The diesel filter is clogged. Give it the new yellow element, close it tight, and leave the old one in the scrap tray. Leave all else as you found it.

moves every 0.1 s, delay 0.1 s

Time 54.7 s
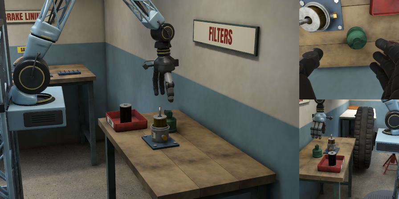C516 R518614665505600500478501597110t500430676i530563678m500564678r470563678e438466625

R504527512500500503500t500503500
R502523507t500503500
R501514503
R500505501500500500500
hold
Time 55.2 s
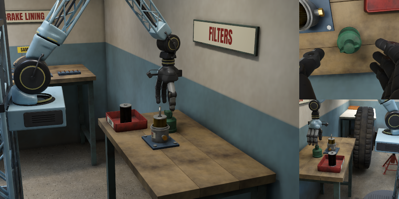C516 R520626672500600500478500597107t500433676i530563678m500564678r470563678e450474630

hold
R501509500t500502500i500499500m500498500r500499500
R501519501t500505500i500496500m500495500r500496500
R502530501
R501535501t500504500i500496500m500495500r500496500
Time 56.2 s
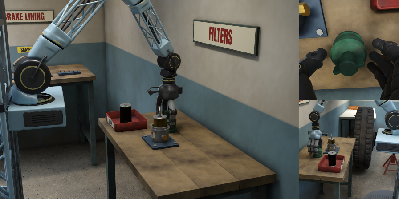C516 R520647672499600500478500597092t500439676i530556678m500555678r470556678e462484636

Rt500504500i500495500m500495500r500496500
Rt500504500i500495500m500495500r500495500
Rt500504500i500495500m500495500r500495500
Rt500505500i500495500m500495500r500495500
Rt500505500i500495500m500495500r500495500
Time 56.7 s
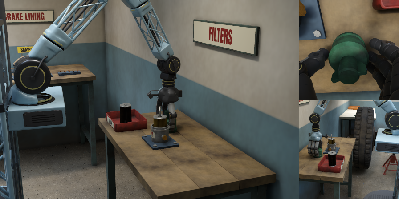C516 R520650672500600500478500597081t500444676i530550678m500548678r470550678e464485637

Rt500505500i500495500m500501500r500495500
Rt500505500i500495500m500501500r500495500
Rt500499500i500495500r500495500
Rt500499500i500495500r500495500
Ri500495500r500495500
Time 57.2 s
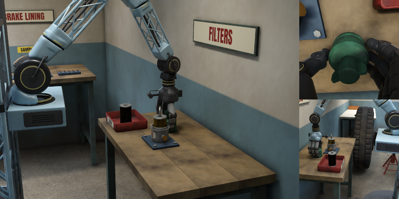C516 R520650672500600500478500597076t500449676i530543678m500548678r470543678e464485637

Ri500495500r500494500
Ri500494500r500494500
Ri500494500r500494500
Ri500494500r500494500
Ri500500499r500494500
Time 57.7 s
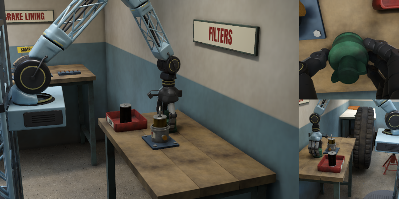C516 R520650672500600500478500597077t500447676i530536679m500548678r470535679e464485637

Rt500508500i500496499m500496500r500497499
Rt500520498i500492498m500491499r500493498
Rt500530495i500486497m500486498r500488496
Rt500529494i500485496m500487498r500486496
Rt500529494i500483496m500485498r500484496
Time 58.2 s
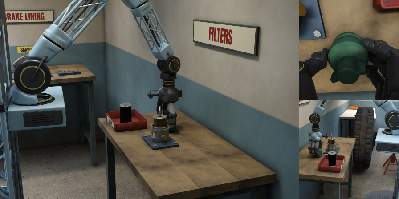C516 R520650672500600500478500597072t500450676i530535678m500545678r470533678e464485637

R500499500
R500489500
R500475499500501500500r500484496
R499458497500503499500e474477492
R498446495500505500500e467473489
R497441491500506500500
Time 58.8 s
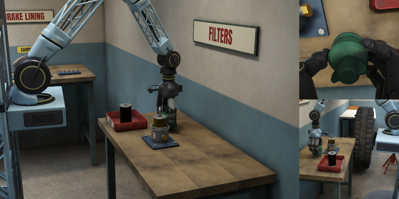C516 R520641672500600500479500598072t500450676i530534678m500545678r470533678e458480635

R496442485500507500500
R494446477500507500500
R491450470500507501500
R489458462500506501500
R488466454499507501500
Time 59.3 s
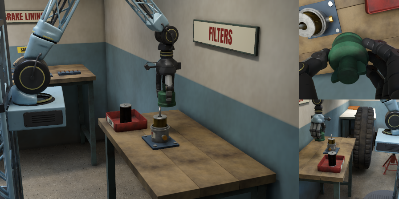C516 R517613663501600500491500600072t500450676i530534678m500545678r470533678e439466625

R487479449499507501500
R486490447500507500500
R488502454500505500500
R491509467499504501500
R496509483
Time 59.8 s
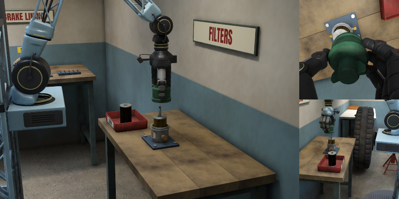C516 R511604639501600501502499600072t500450676i530534678m500545678r470533678e425460615

R498505494
hold
hold
R500509501
R499520501
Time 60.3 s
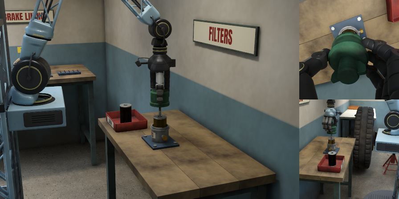C516 R509607635500600500503500600072t500450676i530534678m500545678r470533678e425460614

R499531500
R500535500500501499500
R500533500
R500528500
R500520500
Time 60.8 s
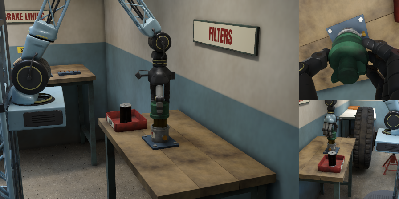C516 R509621635500600500504500600072t500450676i530534678m500545678r470533678e435464616

R500514500
R499512500
R499510500500501500500
R499506500500507500500
R499502499500516500500
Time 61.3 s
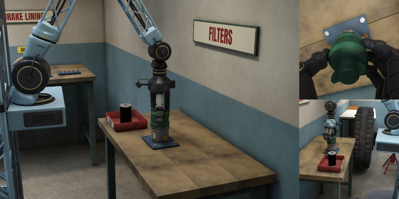C516 R509630635500600500505500600072t500450676i530534678m500545678r470533678e442467617

R499501499500529500500
R499501500500538500500
R498500500501543500500
R498499500501542500500e495500517
R498498500500535500500
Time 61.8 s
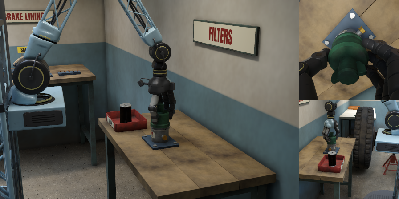C516 R510630635500600500553500585071t500450676i530534678m500545678r470533678e441467622

R498496501500525500500
R498496501500514500500
hold
hold
hold
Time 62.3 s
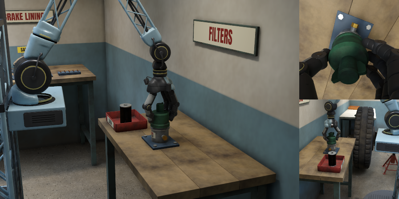C516 R510630634500600500581500559072t500451676i530534678m500545678r470534678e440467627

R498498501t500515498i500492499m500492499r500491498
R498499501t500499500i500499500m500499500r500499500
Ri500501500m500501500r500501500
Rt500499500
Ri500501500m500501500r500501500
R499498501t500499500m500501500
R500491500t500495500i500505500m500505500r500504500
R500482500t500491500i500512500m500509500r500512499
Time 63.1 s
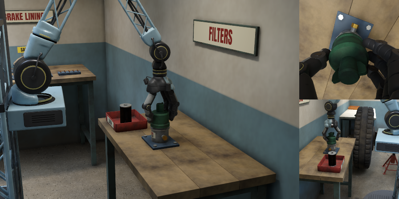C516 R509630635500600500581500559076t500448676i530537678m500548678r470537679e440467627

R499474504t500489500i500518500m500510500r500520499
R498472509t500488500i500518500m500511500r500520499
R502478514t500492500i500513500m500507500
R507487516t500496500m500503500r500506500
R511496518t500500499m500499500
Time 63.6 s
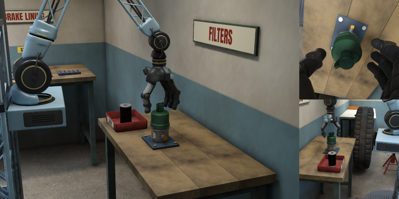C516 R509618638501600500581500559102t500436676i530557679m500561678r470558678e432463625

R512499519t500502500i500501499
R511500521t500503500
R511500523501499500500
R517501522501498500500
R526500518500498500500
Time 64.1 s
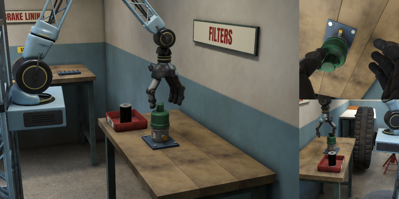C516 R515617648500600500580500559100t500437676i530559678m500560678r470560678e435466630

R532500506500498500500
R532500493500498500500
R525500477500497499500t500501500
R515500469
R497500466500497499500t500501500
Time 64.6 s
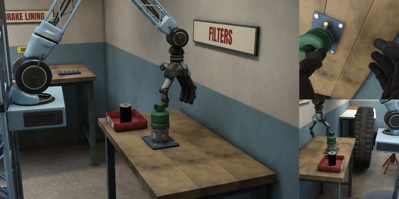C516 R529618649500600500578501563099t500438676i530559678m500560678r470560678e444470631

R483500469
R471500480500497500500
R465500493
R466501510500498500500t500498500
R472500523500498500500
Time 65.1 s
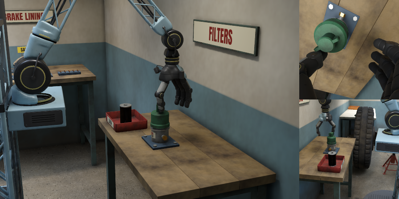C516 R520618637500600500575500566097t500440676i530559678m500560678r470560678e439466625

R486500533500497500500
R499500536500497501500t500498500
R515500531500498501500
R526500522500498501500t500501500
R533500507500498500500
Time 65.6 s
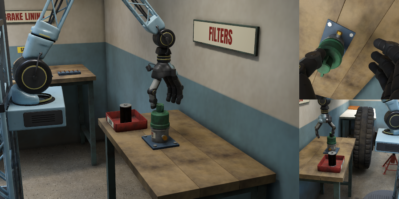C516 R515618651500600500572500569101t500436676i530559678m500560678r470560678e436466630

R533501494500498500500t500503500
R525500479501498499500t500503500
R514500470501497499500t500503500
R498500466
R484500469500498500500
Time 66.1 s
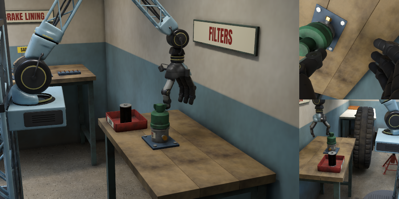C516 R529618647500600500570500572098t500439676i530559678m500560678r470560678e445470628

R472500480500497500500
R465500492500497500500t500498500
R465500509
R471500522499498500500t500497500
R485500532499498500500
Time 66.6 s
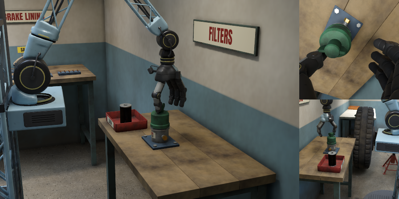C516 R516618639500600501567499575097t500440676i530559678m500560678r470560678e436465624

R499501536500498501500e501504517
R515501531500498501500
R524500523500498500500
R528499510500498500500
R524500500501498500500t500502500
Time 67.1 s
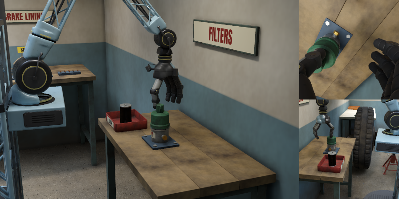C516 R517618654500600499564501577101t500436676i530559678m500560678r470560678e438467631

R515500496t500503500
hold
hold
hold
R507500494500499500500
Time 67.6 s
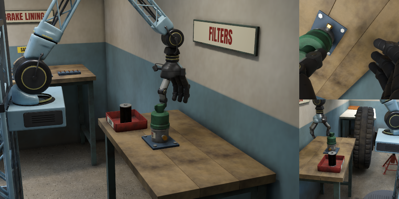C516 R523618654500600500562500578098t500438676i530559678m500560678r470560678e442469631

R513500487t500499500
R512500476500498500500t500499500
R504500468
R490500468500497500500
R478500474
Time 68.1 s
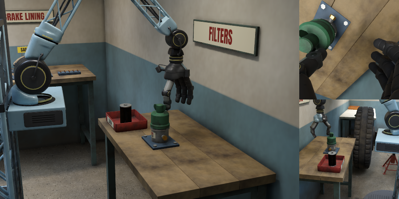C516 R527618646500600500561500579098t500439676i530559678m500560678r470560678e444470627

R468501487499497500500
R464500501
R468500517500498500500t500498500
R477500528500498500500
R492500534500498500500
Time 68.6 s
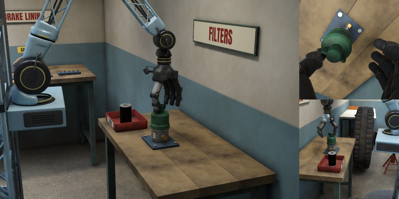C516 R513618642500600500557500582098t500438676i530559678m500560678r470560678e435465624

R507500535500498501500
R521500527500498501500
R531501515500498500500t500502500
R533500500500497500500t500503500
R530500486
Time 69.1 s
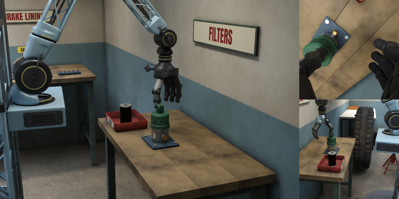C516 R517619656500600499554501584101t500436676i530559678m500560678r470560678e439468630

R520500473501498500500t500503500
R507501466501497499500
R490500467
R477500473500497499500
R468500486t500498500
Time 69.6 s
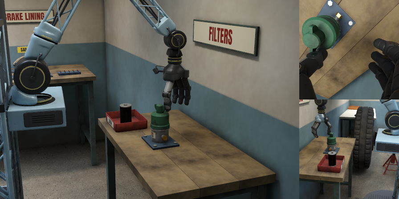C516 R524619644500600500551500586096t500441676i530559678m500560678r470560678e443469625

R464500499500498500500
R468500516500498501500t500497500
R476500528499497501500
R492500534t500498500
R506500535500498500500
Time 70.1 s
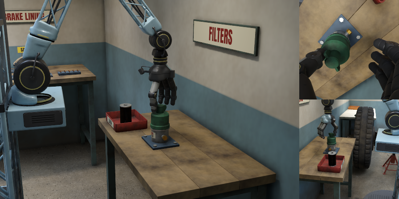C516 R509619646500600500547500589099t500438676i530559678m500560678r470560678e434464624

R521500527500498500500
R530501516500498500500t500502501e519511512
R533501501501498500500e520511506
R530500487501497500500t500503501
R521499472t500503500
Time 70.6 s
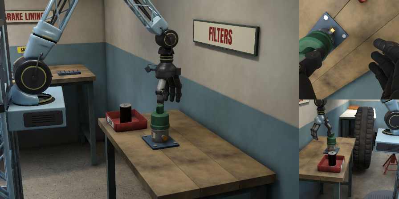C516 R519619657500600500544501590100t500437676i530559678m500560678r470560678e440468630

R508500466500497500500
R491500466
R478500472500497499500t500499499
R467500485t500498499
R464500499500498500500t500497499
